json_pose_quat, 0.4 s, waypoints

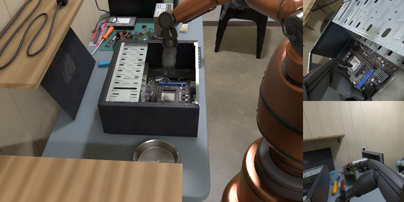R 586 -100 212, 6 90 -44, 98 1 17, 81, tips 13 -10 103, 18 89 104, 3 90 105, -11 90 102. L 527 226 90, 17 -20 -96, 69 -67 26, 61, tips 13 11 103, 13 -89 104, 5 -36 62, -8 -34 55. Camera -250 904 907, 58 -44 -69, -64 -77 -5
{"right": {"position": [0.586, -0.100, 0.212], "rotation": [0.322, -0.562, -0.635, -0.421], "gripper": 0.081, "thumb": [0.013, -0.010, 0.103], "index": [0.018, 0.089, 0.104], "middle": [0.003, 0.090, 0.105], "ring": [-0.011, 0.090, 0.102]}, "left": {"position": [0.527, 0.226, 0.090], "rotation": [0.127, 0.914, 0.383, 0.040], "gripper": 0.061, "thumb": [0.013, 0.011, 0.103], "index": [0.013, -0.089, 0.104], "middle": [0.005, -0.036, 0.062], "ring": [-0.008, -0.034, 0.055]}}

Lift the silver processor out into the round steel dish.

{"left": {"position": [0.502, 0.238, 0.085], "rotation": [0.082, 0.919, 0.383, 0.042], "gripper": 0.035, "thumb": [0.013, -0.007, 0.094], "index": [0.013, -0.070, 0.092], "middle": [0.006, -0.036, 0.061]}}
